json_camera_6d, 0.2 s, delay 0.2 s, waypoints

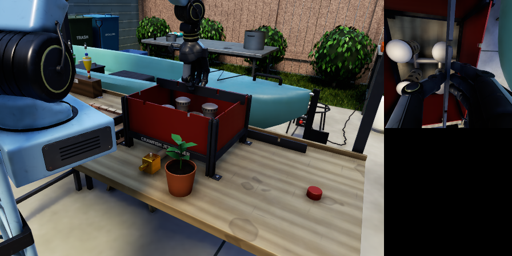R 9 -176 1104, 6 85 53, 51 -48 71, 5, tips 0 -16 176, 30 13 178, 0 13 178, -30 12 178. Base. Camera 544, 3 -91 -42
{"arm": {"position": [0.009, -0.176, 1.104], "rotation": [-0.856, -0.226, 0.464, 0.512, -0.483, 0.710], "gripper": 0.005, "thumb": [0.000, -0.016, 0.176], "index": [0.030, 0.013, 0.178], "middle": [0.000, 0.013, 0.178], "ring": [-0.030, 0.012, 0.178]}, "base": [0.000, 0.000, 0.000]}

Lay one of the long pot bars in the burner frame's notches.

{"arm": {"position": [0.009, -0.178, 1.102], "rotation": [-0.857, -0.220, 0.467, 0.511, -0.483, 0.711], "gripper": 0.015, "thumb": [0.000, -0.022, 0.175], "index": [0.030, 0.018, 0.178], "middle": [0.000, 0.019, 0.178], "ring": [-0.030, 0.019, 0.178]}, "base": [0.000, 0.000, 0.000]}
